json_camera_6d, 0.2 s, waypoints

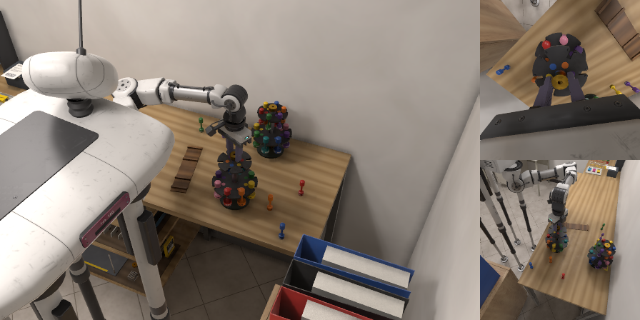R -19 -18 1555, -1 74 67, -68 -50 54, 29. Base. Camera 1256, 0 -73 -68
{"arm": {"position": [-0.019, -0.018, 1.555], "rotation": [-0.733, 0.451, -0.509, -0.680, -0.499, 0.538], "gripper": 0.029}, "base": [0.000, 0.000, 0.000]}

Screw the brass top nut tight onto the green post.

{"arm": {"position": [-0.018, -0.018, 1.556], "rotation": [-0.969, 0.157, -0.192, -0.248, -0.658, 0.711], "gripper": 0.020}, "base": [0.000, 0.000, 0.000]}
